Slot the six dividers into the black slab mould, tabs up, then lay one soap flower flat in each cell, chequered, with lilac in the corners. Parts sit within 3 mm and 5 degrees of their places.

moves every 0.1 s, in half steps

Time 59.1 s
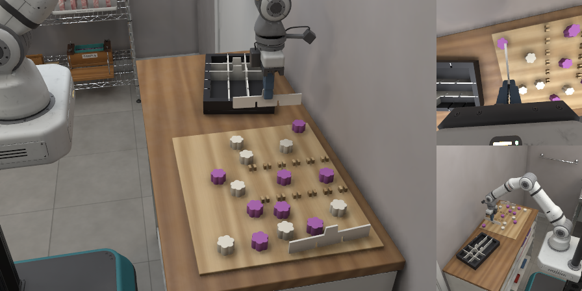C535 R529650517500600500508500400003e455535511

R470500605500506500500
R470500605502504501500
R471498603502504501500
R471498603500506500500
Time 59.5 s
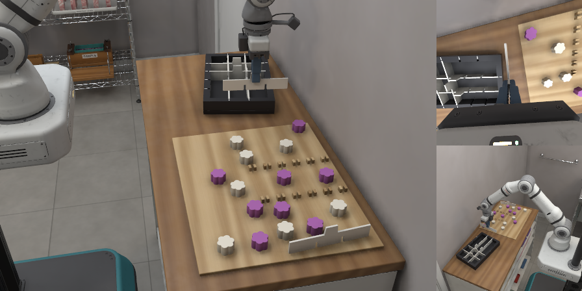C535 R523650541500600500504500400003e452534522

R470500605500506500500
R470502605
R471506603502504501500
R473510600502506501500
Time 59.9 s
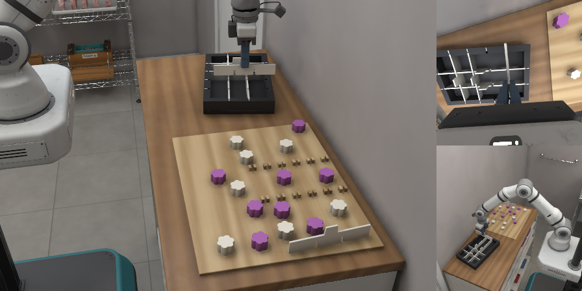C535 R517650563500600500500500400003e449535532

R476518587
R480524567
R489522540
R496516516
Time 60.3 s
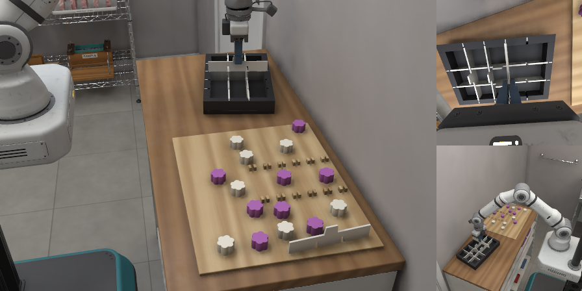C535 R514655575499600500499500400003e449538540

R498508503
hold
hold
hold
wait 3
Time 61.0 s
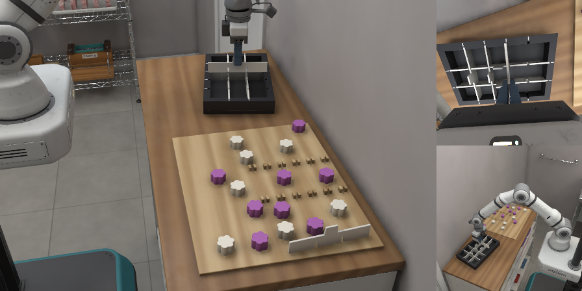C535 R513656576499600500499500400003e449539541

R501506498
R503514499
R503522499
R500524500
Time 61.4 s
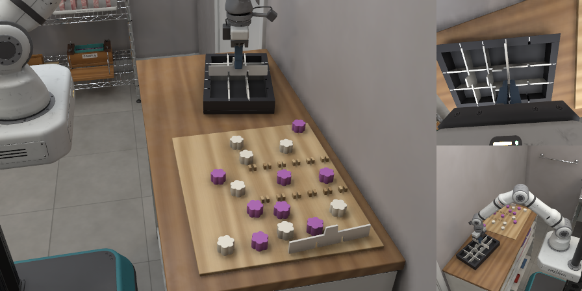C535 R514659575499600500499500400003e450540541

R500522500
R500516500
R501510498
R501506498
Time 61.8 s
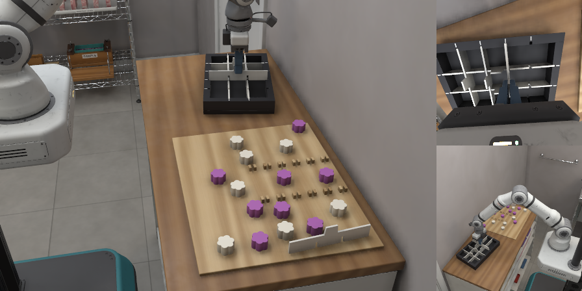C535 R514662575499600500499500400003e452542542

R502502501
R501502503
R498500503499500497500
R496500502
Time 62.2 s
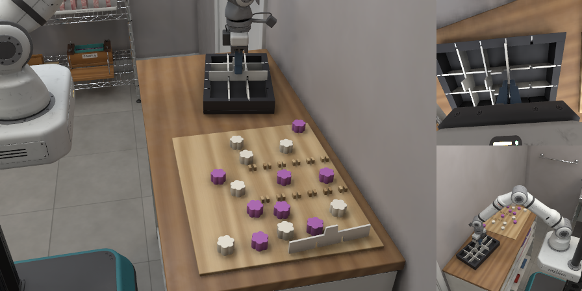C535 R514662576500600500499500400003e452543542

R497500498
R498500495
R502502497
R502502501
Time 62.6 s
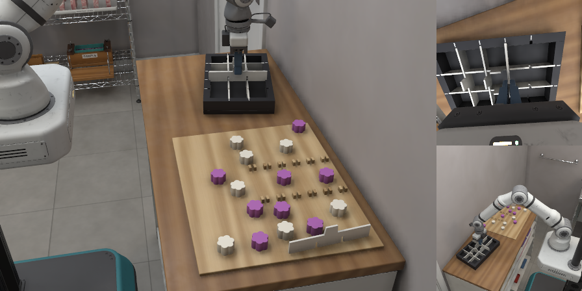C535 R514663575500600500499500400003e452542542

R502508501
R500514500
R500518500
R500518500
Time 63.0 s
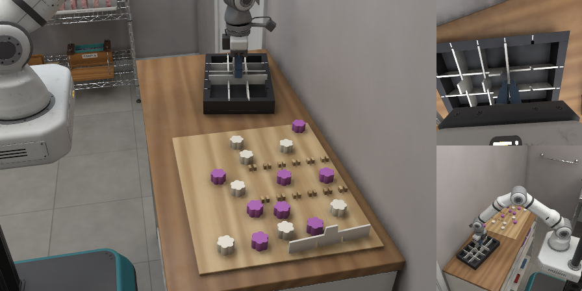C535 R514666575500600500499500400003e453544543

R500518500
R500516500
R500512500
R500506500
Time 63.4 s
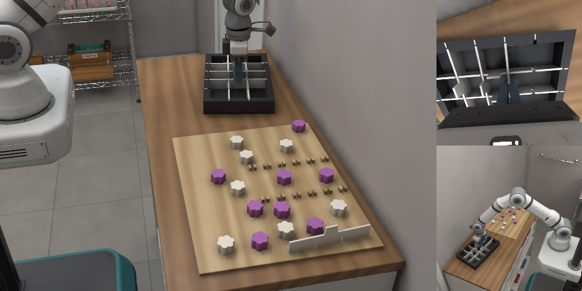C535 R514669575500600500499500400003e454546543

R500502500
hold
hold
R500500500500500500519
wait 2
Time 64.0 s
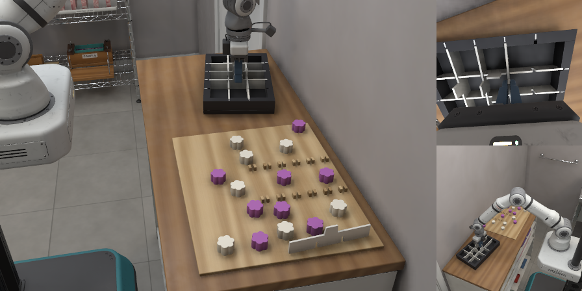C535 R514669575500600500499500400009e454546544

hold
hold
hold
R498498499
R498494499
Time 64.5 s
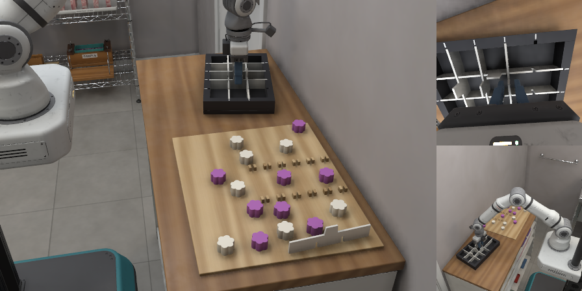C535 R514669575500600500499500400022e454546543

R500482500
R500468500
R503454486
R508446461500498500500
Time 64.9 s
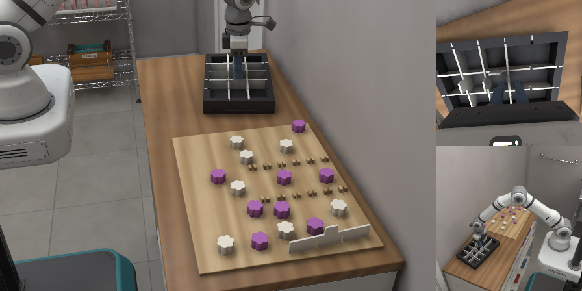C535 R514663575500600500499500400022e452543542

R518452432500496500500
R523470407500496500500
R526488393500494500500
R529496388500494500500
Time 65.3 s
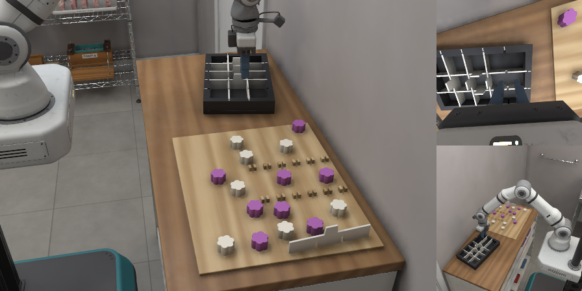C535 R518656557500600500502500400022e452537531

R529500388499494502500
R529500388499494502500
R528500389500494500500
R528500389498494499500
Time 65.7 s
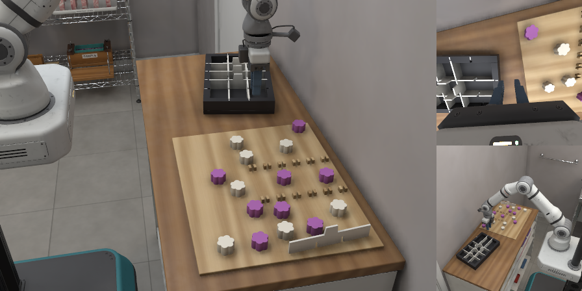C535 R523656537499600501506501400022e455537519

R528500389498494499500
R529500388498494499500
R527500387500494500500
R526500389500494500500
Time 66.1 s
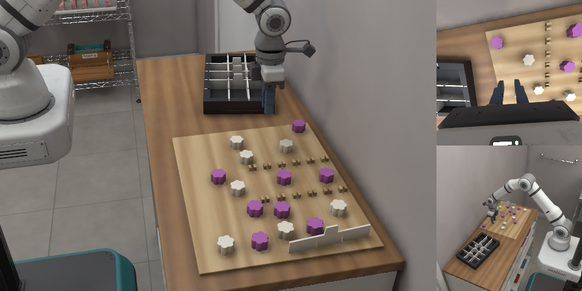C535 R530656511500600500511500401022e458538508

R528500389500494500500
R528498389498494499500
R528500389498496499500
R528500389498494499500
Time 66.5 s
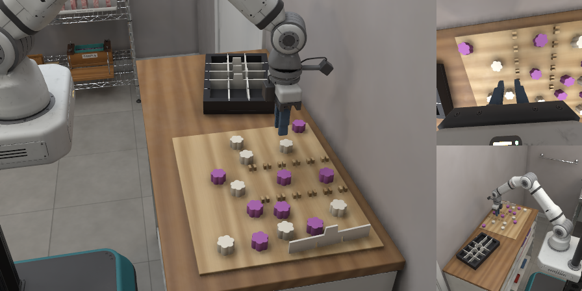C535 R535656488500600500515500401022e461542496

R528500389500494500500
R528498389500494500500
R526500389500494500500
R529500388498494499500
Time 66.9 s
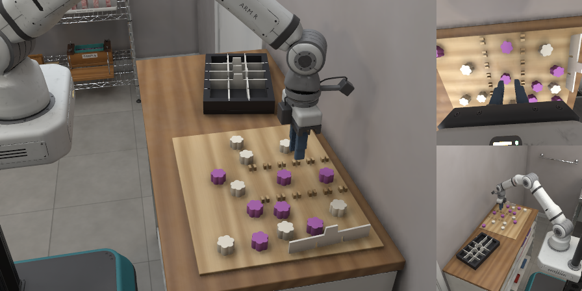C535 R541656464500600501519501402022e464549484

R529500388498494499500
R528500389
R526502389500496500500
R528506389500494500500
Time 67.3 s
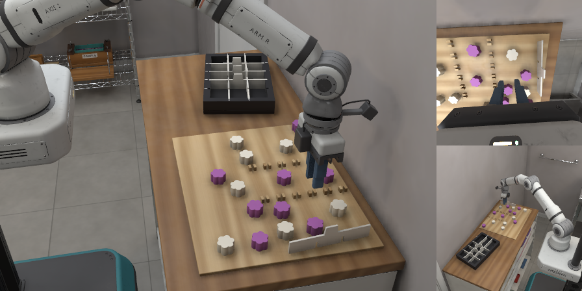C535 R546656444500600500522500403022e467560472

R526514397498494499500
R521522413
R517522438498498499500
R510520466
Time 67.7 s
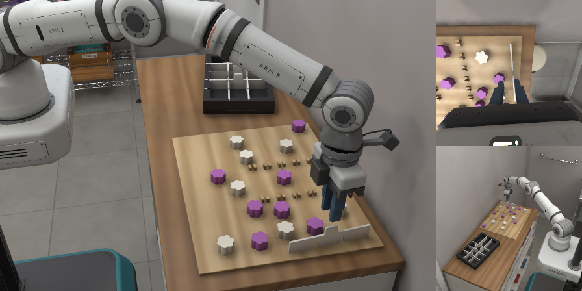C535 R550660424500600500526500403022e470577463

R504514489
hold
hold
hold
hold
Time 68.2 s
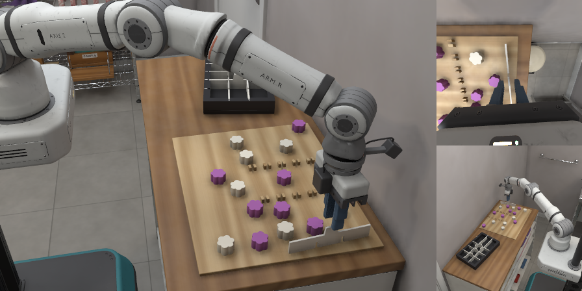C535 R551662421500600500526500403022e471580462

hold
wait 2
R500508500
R499518502
R499530502
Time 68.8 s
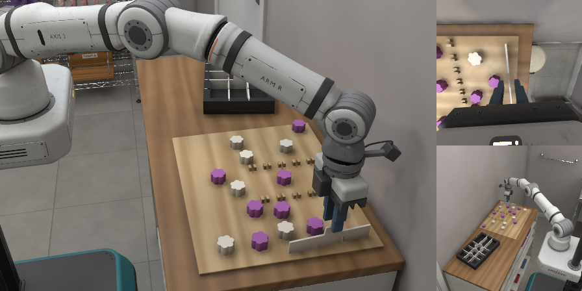C535 R551664421500600500526500403022e471581462

R499536502
R500532500
R500522500
hold
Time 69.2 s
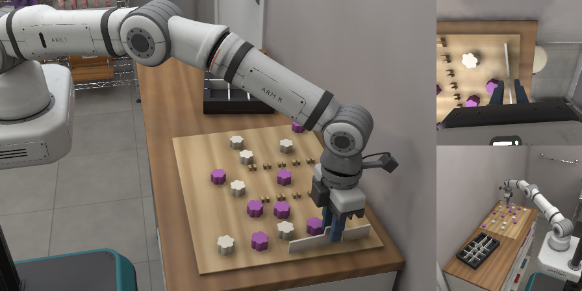C535 R551670422500600500526500403022e471584461

R498504499
hold
R500500500
R500498500500500500478
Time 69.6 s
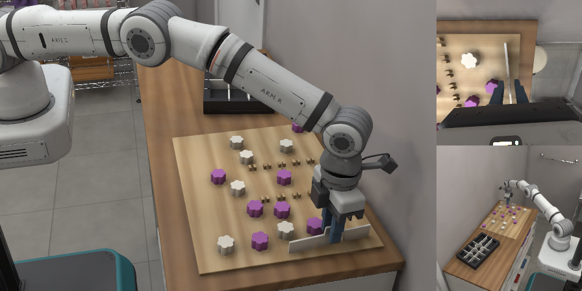C535 R551670422500600500526500403022e471584461

hold
hold
hold
hold
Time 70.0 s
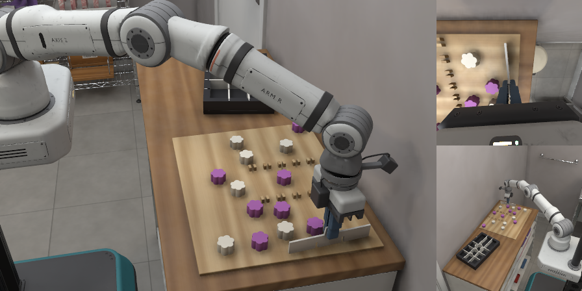C535 R551670421500600500526500403003e471584461

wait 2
R500496500
R500490500
R500472500
R498456503
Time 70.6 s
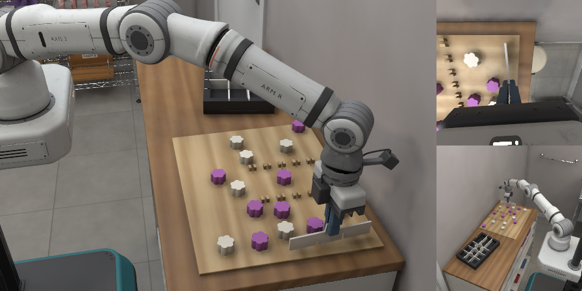C535 R551667421500600500526500403003e471583461

R494432519500502500500
R489420540500504500500
R481430570500506500500
R472456594502506501500
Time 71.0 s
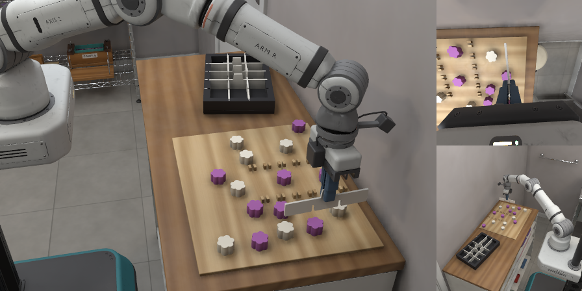C535 R548653432500600500523500403003e468567466

R469482607501506503500
R469494611501506503500
R469500611500506500500
R469498611500506500500
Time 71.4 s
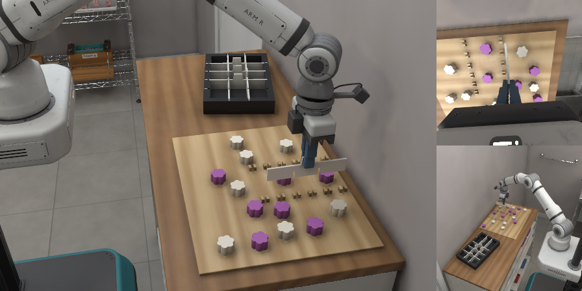C535 R542652455500600499519499402003e464551478

R467498610500506500500
R469500611502506501500
R469500611502506501500
R469498611502508501500
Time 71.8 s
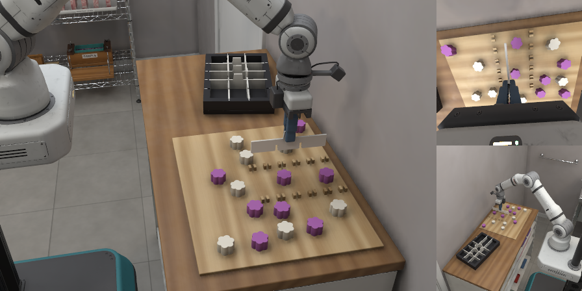C535 R536652478500600500514500401003e460542490

R467498610500506500500
R467498610500506500500
R469500611500506500500
R469500611503506499500
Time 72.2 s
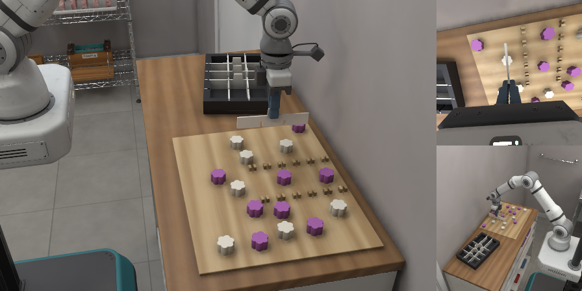C535 R530652501500600499509499400003e456537502

R469500611503506499500
R467498610502506501500
R467500610500506500500
R469500611500506500500
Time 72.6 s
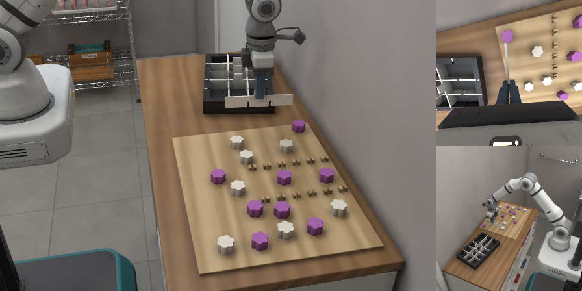C535 R523652524500600500505500400003e453533513

R469498611500508500500
R469500611502506501500
R467502610502506501500
R469506607502506501500
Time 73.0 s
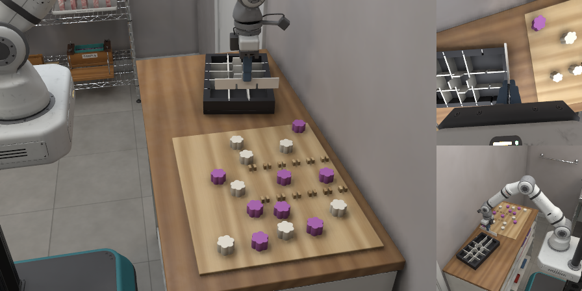C535 R517652547500600500500500400003e450533525

R473510597
R478516579500502500500
R486516549
R493512524
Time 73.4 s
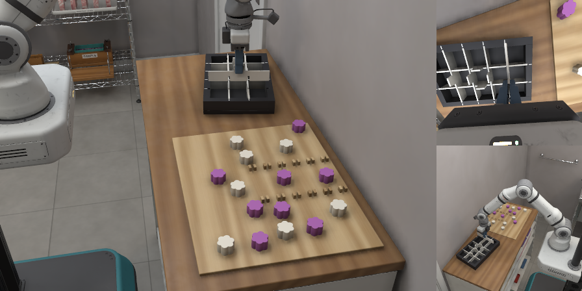C535 R513655562500600499499499400003e449535533

R499506506
hold
R500500500
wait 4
R498506499
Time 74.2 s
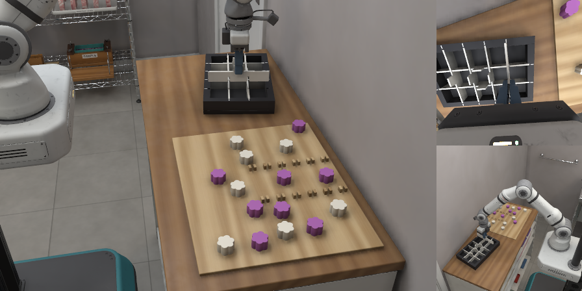C535 R513656562500600500499500400003e449536534

R498514499
R498522499
R500524500
R500522500
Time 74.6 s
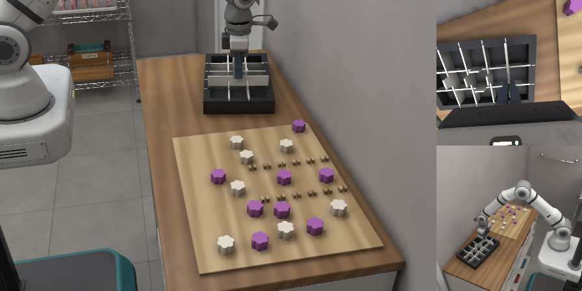C535 R513660562500600500499500400003e451537535

R500516500
R501510498
R502504497
R502502501
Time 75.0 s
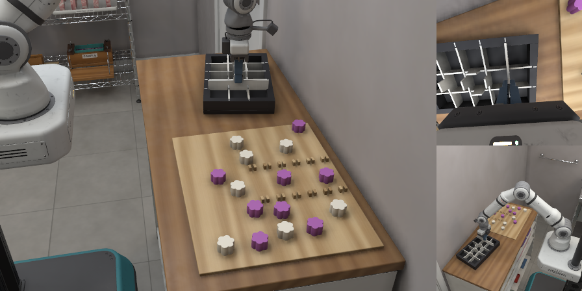C535 R513662562500600500499500400003e452539535

R501500503
R498500503
R496500502
R497500498
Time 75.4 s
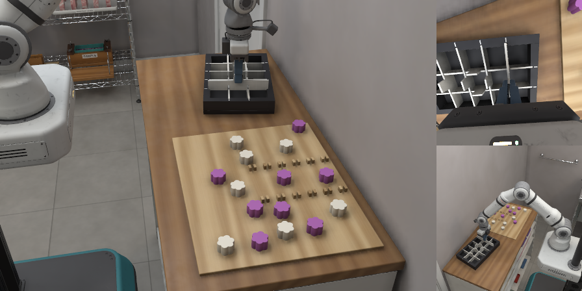C535 R513662562500600500499500400003e452539535

R498500495
R500502496
R502504501
R502508501
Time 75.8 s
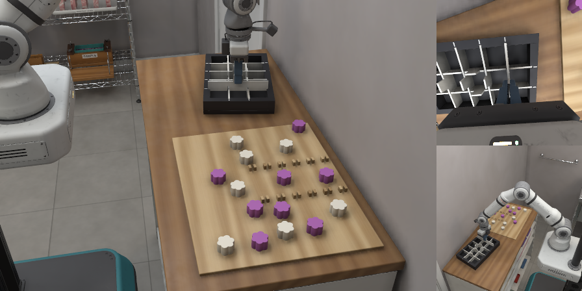C535 R513663562500600500499500400003e452539535

R500514500
R500518500
R500520500
R500518500
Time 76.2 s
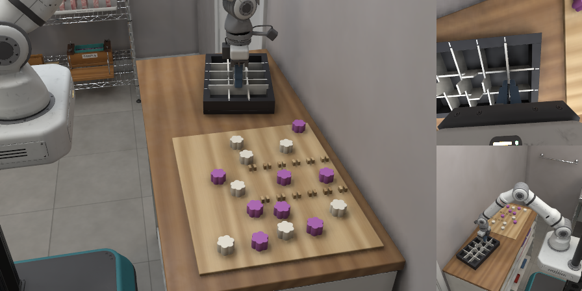C535 R513666562500600500499500400003e454541536

R500514500
R498510499
R500508500
hold
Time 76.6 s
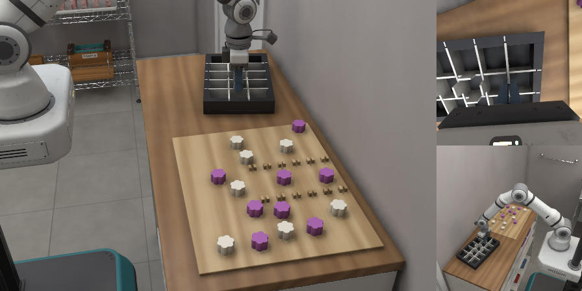C535 R513669562500600500499500400003e455542536

hold
R500502500500502500540
R500502500500502500540
R500502500500500500540
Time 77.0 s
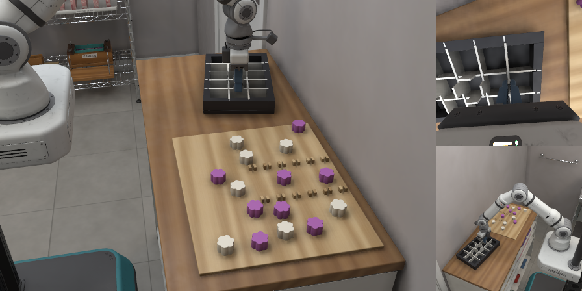C535 R513669562500600500498500400009e455542536

R500502500500500500540
R498500499500500500532
hold
hold
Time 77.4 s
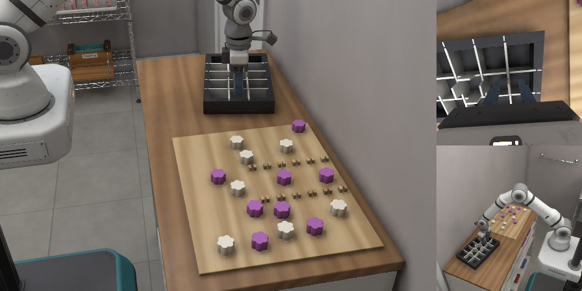C535 R513669562500600500498500400045e455543537

hold
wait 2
R500498500
R500494500
R500484500
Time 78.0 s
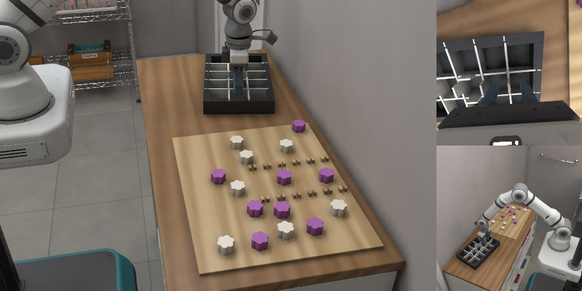C535 R513668562500600500498500400046e455542536

R500468500
R507456492500498500500
R522446478500496500500
R540454458500494500500
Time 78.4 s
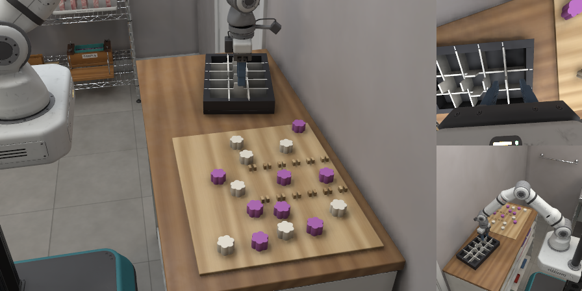C535 R516659559500600500500500400046e452538534

R557468440500490500500
R568486428500490500500
R571496423500490500500
R571500423500490500500
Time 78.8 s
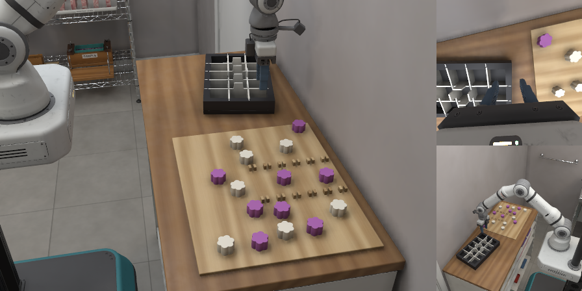C535 R530656544500600500507500400046e457541526

R570500425500490500500
R572504426500490500500
R570508425498490499500
R563514432498490499500
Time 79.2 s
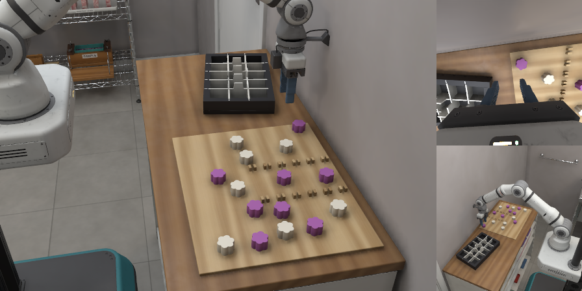C535 R544658528499600500515500401046e465549518

R551520446
R534524464501496498500
R517520482
R506510494
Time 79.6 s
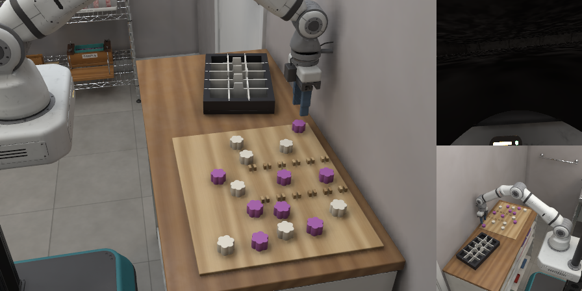C535 R550662522500600500517500402046e470556514

hold
hold
hold
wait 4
R500504500
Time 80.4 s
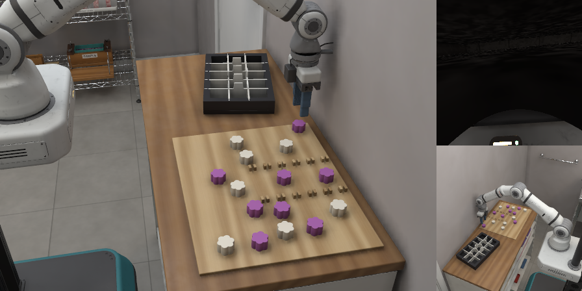C535 R551662522500600500517500401046e470556514

R500512500
R497526501
R497536501
R500538500
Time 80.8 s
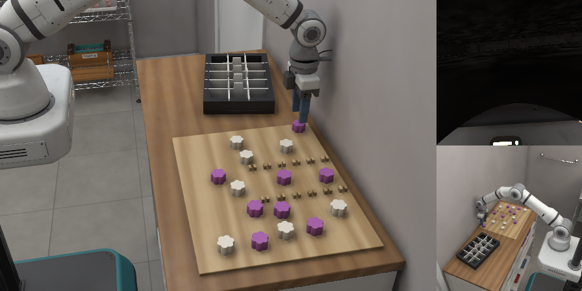C535 R550668522500600500517500401046e472559514

R500532500
R500522500
R500514500
R500506500
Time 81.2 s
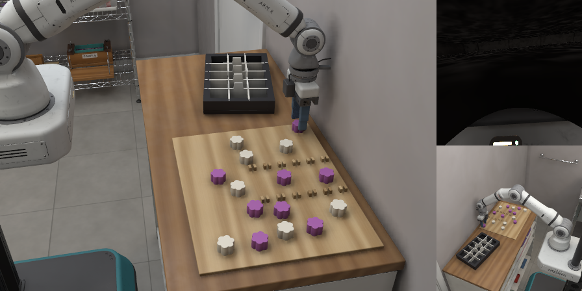C535 R550672522500600500517500401046e473562514

hold
hold
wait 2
R500500500499500502481
hold
